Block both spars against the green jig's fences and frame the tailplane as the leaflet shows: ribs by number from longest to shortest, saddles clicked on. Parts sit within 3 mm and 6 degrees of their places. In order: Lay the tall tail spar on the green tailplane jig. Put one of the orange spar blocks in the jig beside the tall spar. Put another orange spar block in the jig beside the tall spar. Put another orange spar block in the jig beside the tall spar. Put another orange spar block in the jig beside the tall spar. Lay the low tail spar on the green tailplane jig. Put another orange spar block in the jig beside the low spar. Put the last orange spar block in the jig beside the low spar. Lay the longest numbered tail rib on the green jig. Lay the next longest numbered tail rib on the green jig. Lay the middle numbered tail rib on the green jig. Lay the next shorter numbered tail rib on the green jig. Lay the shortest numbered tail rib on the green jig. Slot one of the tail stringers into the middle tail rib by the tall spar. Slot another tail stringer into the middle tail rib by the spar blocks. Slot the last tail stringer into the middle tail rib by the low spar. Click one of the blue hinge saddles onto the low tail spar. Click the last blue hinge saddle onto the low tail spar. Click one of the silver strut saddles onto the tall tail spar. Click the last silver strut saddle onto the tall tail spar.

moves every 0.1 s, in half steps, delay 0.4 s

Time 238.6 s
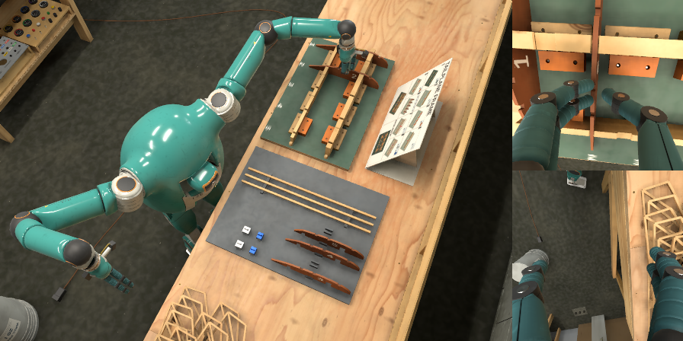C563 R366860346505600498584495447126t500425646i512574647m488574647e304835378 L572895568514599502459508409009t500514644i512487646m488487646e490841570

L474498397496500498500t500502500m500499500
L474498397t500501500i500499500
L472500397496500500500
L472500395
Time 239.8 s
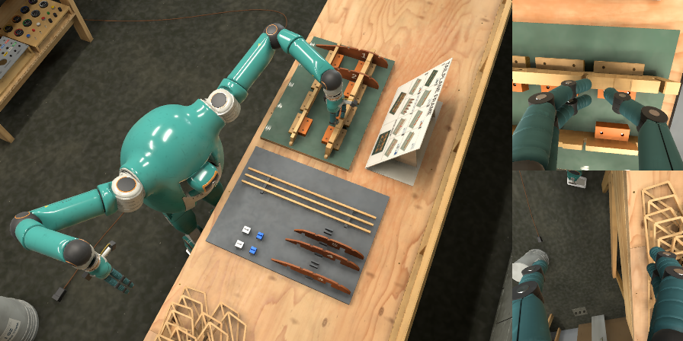C563 R367860346505600498584495447126t500425646i512574647m488574647e304835378 L557890506519598498459506409015t500516645i512484647m488485646e499838563

L472500395496502498500e543488430
L472500397496500498500
L474498395
L474502395498500498500
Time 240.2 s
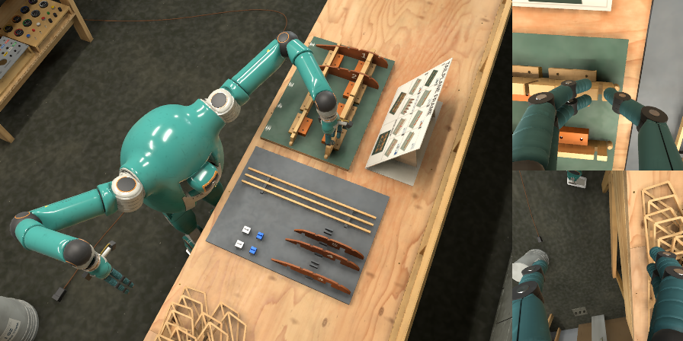C563 R366860346505600498584495447126t500425646i512574647m488574647e304835378 L551890480520598497459505409015t500516645i512484647m488485646e510837552

L472502397496500498500
L472500397496500498500
L472498395
L472500395498502498500e510490404
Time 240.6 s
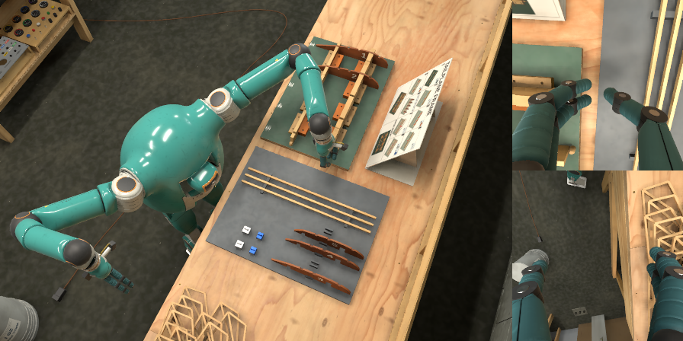C563 R366860346505600498584495447126t500425646i512574647m488574647e304835378 L546890457522598495459505409015t500516645i512484647m488485646e519834535

L474502397496502498500
L474500397496500498500
L472500397496500498500
L472500397
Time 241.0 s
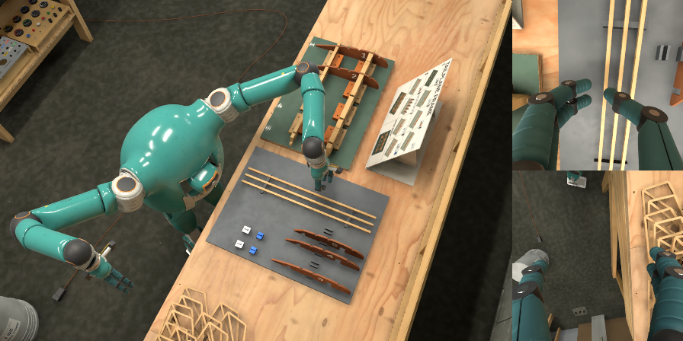C563 R367860346505600498584495447126t500425646i512574647m488574647e304835378 L540890434523597494459504409015t500516645i512484647m488485646e525834514

L472500397498500496500
L472500397496500496500
L474500397
L474500399496502498500
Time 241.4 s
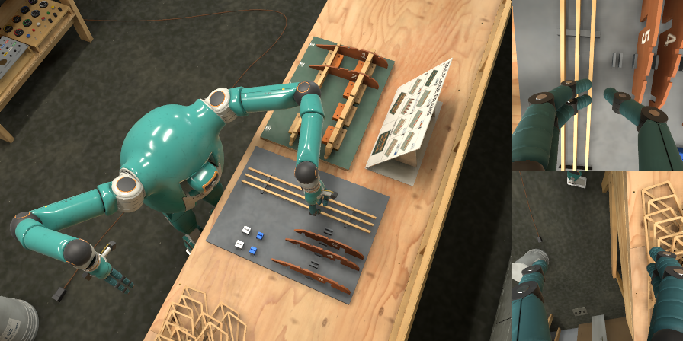C563 R367860346505600498584495447126t500425646i512574647m488574647e304835378 L535891411524597491458502409015t500516645i512484647m488485646e525833493

L474502403
L476506407496500498500
L478510415496500496500
L481512423
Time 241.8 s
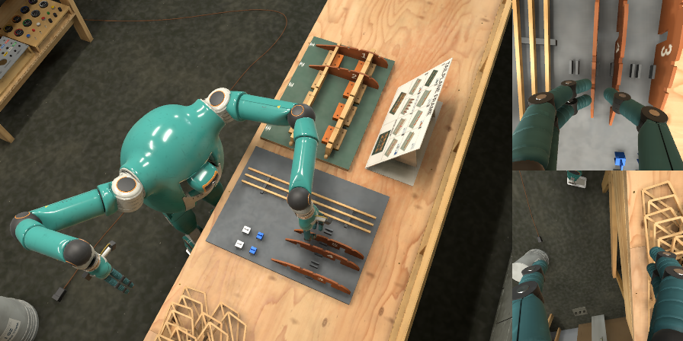C563 R367860346505600498584495447126t500425646i512574647m488574647e304835378 L529890388526596490458502409015t500516645i512484647m488485646e519835470

L485518437
L488524451
L493526472
L499522488
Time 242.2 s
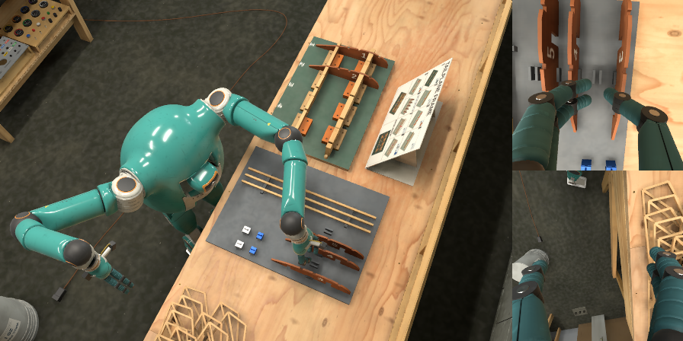C563 R367860346505600498584495447126t500425646i512574647m488574647e304835378 L525892370527596489458501409015t500516645i512484647m488485646e508839451

L500512498
L500504500
hold
hold
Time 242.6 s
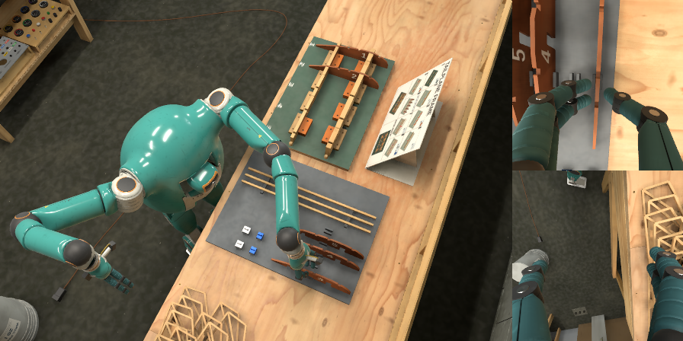C563 R366860346505600498584495447126t500425646i512574647m488574647e304835378 L522896359528595488458501409015t500516645i512484647m488485646e498844440

L500514500498500500500
L500528500
L502528502
L502520500
L500512500
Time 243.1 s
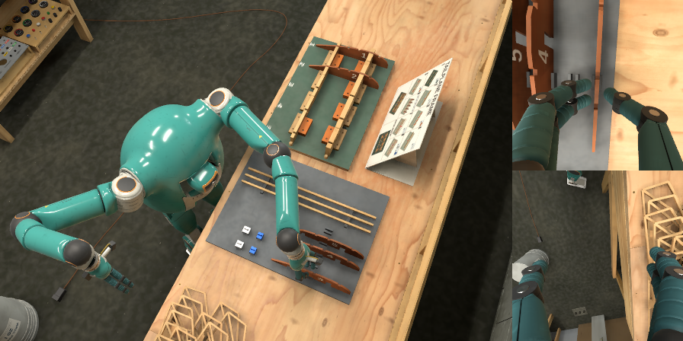C563 R366860346505600498584495447126t500425646i512574647m488574647e304835378 L522898359528595488458501409015t500516645i512484647m488485646e498845440

hold
hold
hold
hold
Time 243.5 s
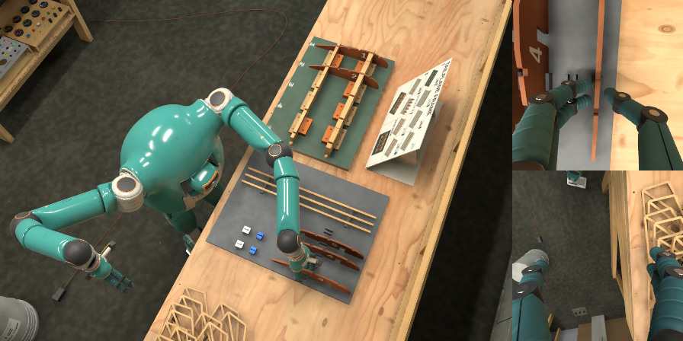C563 R367860346505600498584495447126t500425646i512574647m488574647e304835378 L522903359528595487458500409015t500516645i512484647m488485646e499847441

Lt500496500i500504500m500504500
Lt500495500i500505500
Lt500495500i500505500m500504500
Lt500495500i500505500m500505500
Lt500495500i500505500
Lt500499500i500505500m500505500
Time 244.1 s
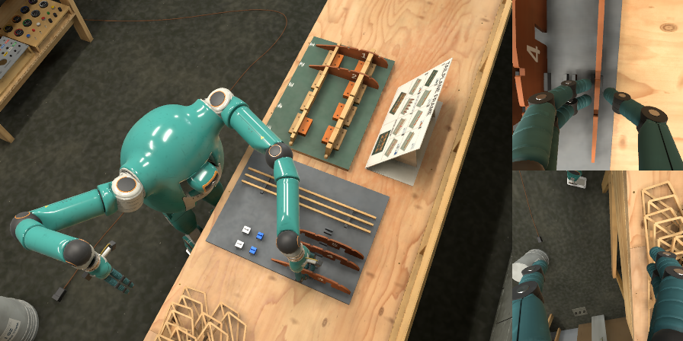C563 R367860346505600498584495447126t500425646i512574647m488574647e304835378 L522904359528595487458500409015t500516645i512484647m488485646e499847441

Lt500491496i500507497m500507497
Lt500481489i500514492m500514493
Lt500473483i500519489m500519489
Lt500474484
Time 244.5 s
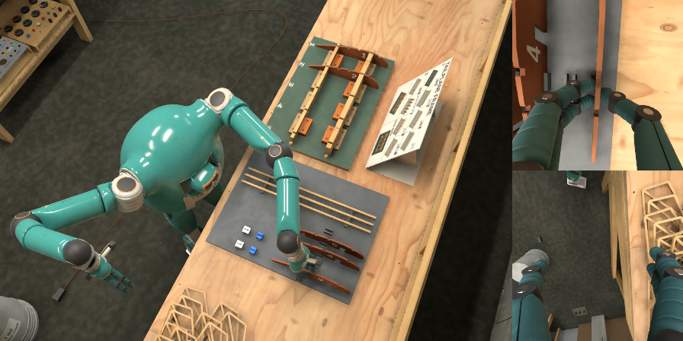C563 R367860346505600498584495447126t500425646i512574647m488574647e304835378 L522904359528595487458500409003t500510646i512490647m488490647e499847441

Lt500475485i500520490m500519490
hold
L500496500
L500482500
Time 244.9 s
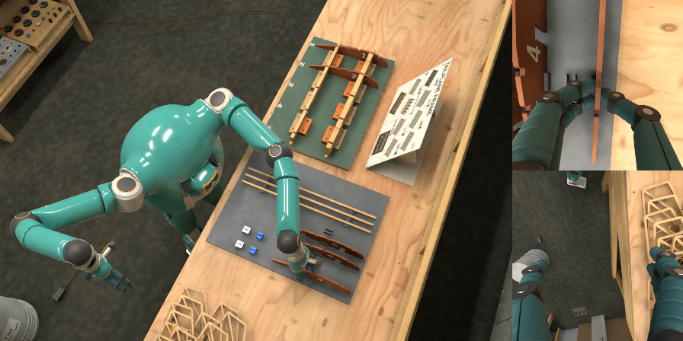C563 R367860346505600498584495447126t500425646i512574647m488574647e304835378 L522904359528595487458500409000t500509645i512492646m488492646e499847441

L500466502
L502448508
L503438518500500498500
L508436542
L513442565
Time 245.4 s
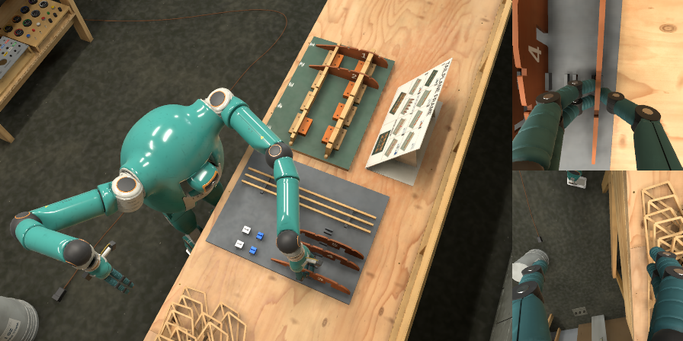C563 R367860346505600498584495447126t500425646i512574647m488574647e304835378 L522903359528595487458500409000t500509645i512492646m488492646e499846441

L517454581e555454580
L518466591
L520474597
L520484599504498500500
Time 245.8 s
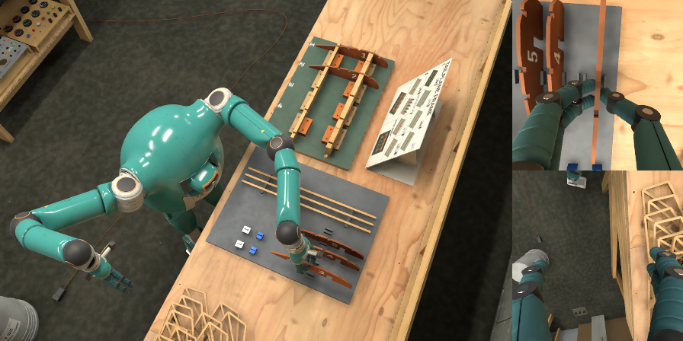C563 R366860346505600498584495447126t500425646i512574647m488574647e304835378 L523891362529595487458501409000t500509645i512492646m488492646e502839446

L520490601
L520492601
L522496605
L522500605
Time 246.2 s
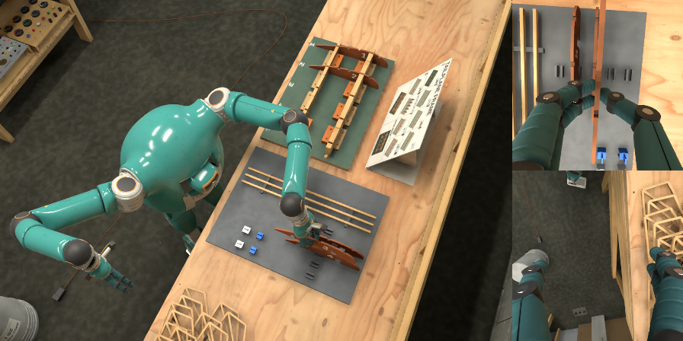C563 R366860346505600499584495447126t500425646i512574647m488574647e304835378 L527881383529595487458500409000t500509645i512492646m488492646e514831465

L522500605
L522498605504500500500
L522500605e498496600
L520502605
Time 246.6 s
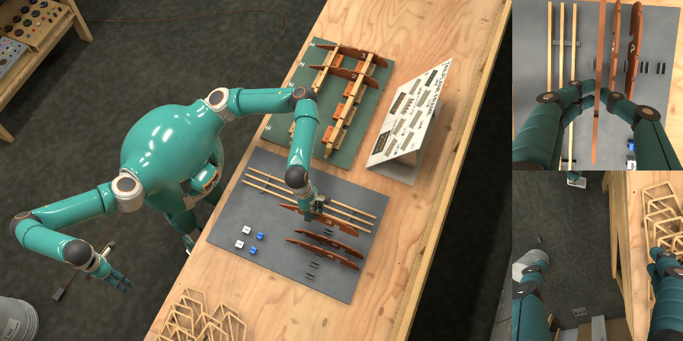C563 R367860346505600499584495447126t500425646i512574647m488574647e304835378 L531880406530595488459501409000t500509645i512492646m488492646e522828486

L520500605
L521500607502500500500
L521500607
L522500605
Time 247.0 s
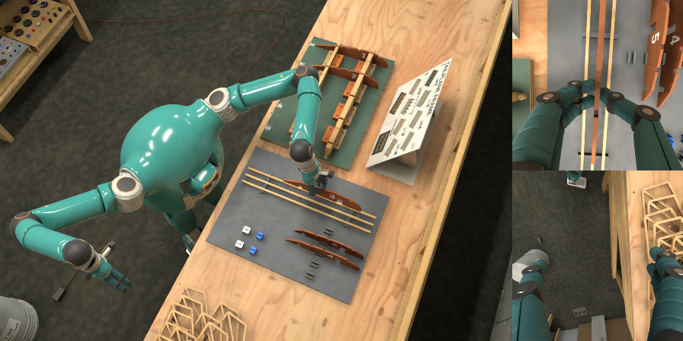C563 R367860346505600499584495447126t500425646i512574647m488574647e304835378 L535880426530595489459503409000t500509645i512492646m488492646e524829509

L522498605502498500500
L520500605504498500500
L520500605
L522500605
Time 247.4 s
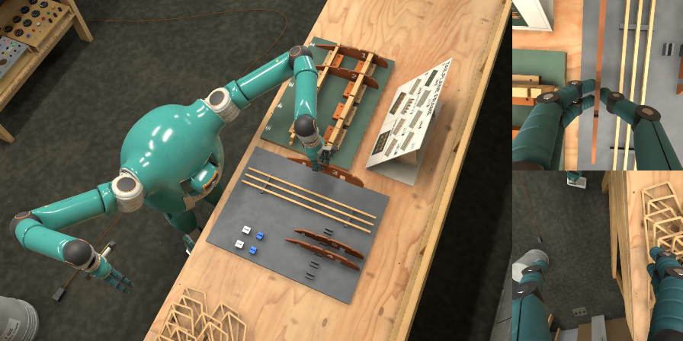C563 R367860346505600499584495447126t500425646i512574647m488574647e304835378 L539880452530595490459503409000t500508645i512492646m488492646e519831532

L522500605
L522500605
L522500605502500498500e440526557
L522500605
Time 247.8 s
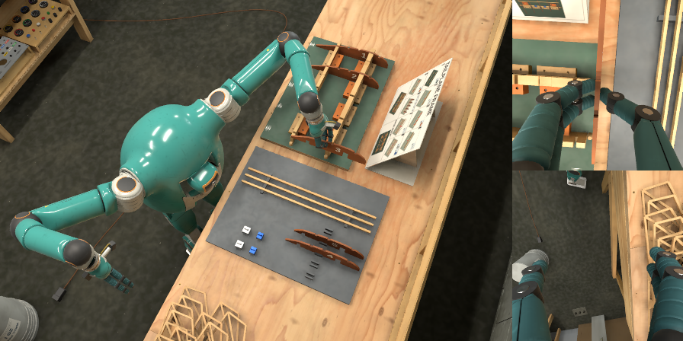C563 R367860346505600499584495447126t500425646i512574647m488574647e304835378 L543880476530595491459504409000t500508645i512492646m488492646e509835552

L522500605502498500500
L519500607
L520498605e451520530
L520500603502500498500e457520524
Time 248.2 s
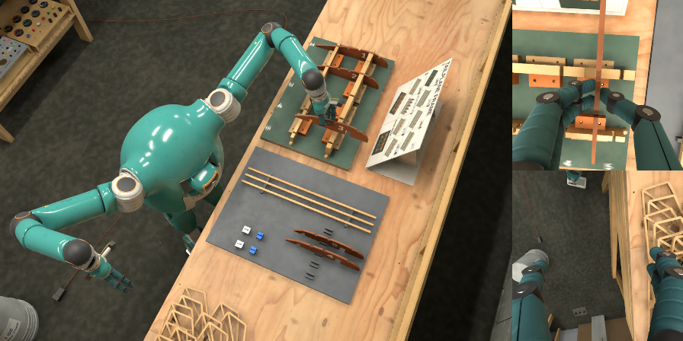C563 R366860346505600499584495447126t500425646i512574647m488574647e304835378 L548880499530595491459505409000t500508645i512492646m488492646e495840567

L520502593e463514518
L516502585e471510513
L513504569502500500500e480508509
L512506553e486506505
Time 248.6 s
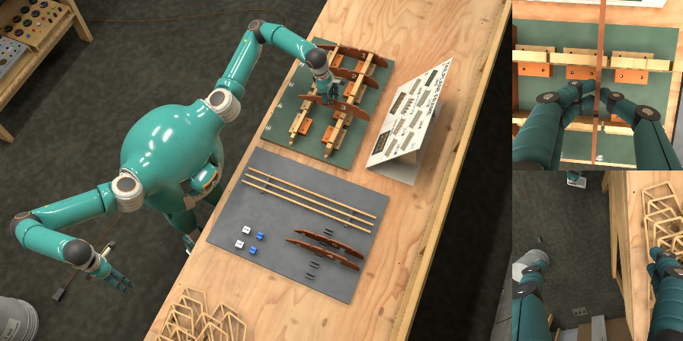C563 R366860346505600498584495447126t500425646i512574647m488574647e304835378 L552880522530595492460505409000t500508645i512492646m488492646e482844576

L509510534e490504504
L503514516e494504504
L500510506
hold
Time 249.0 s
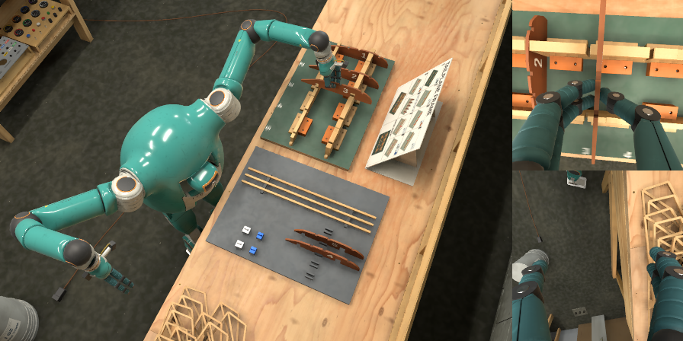C563 R367860346505600498584495447126t500425646i512574647m488574647e304835378 L555881541530595493459506409000t500508645i512492646m488492646e475847579

L500500500502498500500
hold
hold
L500506500498500500500
